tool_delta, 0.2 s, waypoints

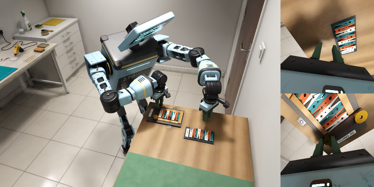R 68 872 982, 0 100 1, -71 1 -70, 25. L 321 838 821, 0 100 -1, -77 -1 -64, 34. Base. Camera 913, -4 62 79, 100 6 0

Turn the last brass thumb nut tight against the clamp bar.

R500501500500500515491 L500501500 B500500500
